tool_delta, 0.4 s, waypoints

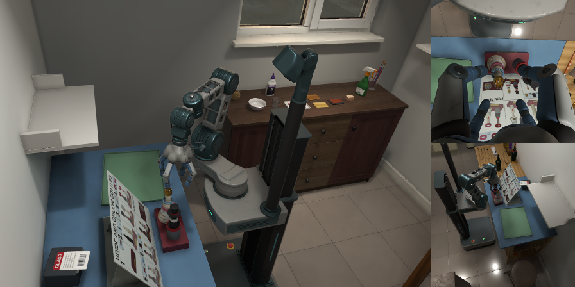R -80 959 1033, -7 98 -17, -43 -19 -88, 90, tips 0 -55 157, 55 0 157, 0 54 158, -55 0 157. Base. Camera 1211, 5 60 80, 100 -8 0

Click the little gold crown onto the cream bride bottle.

R539482446468503500501t500500500i501500500m500501500r499500500 B500500500
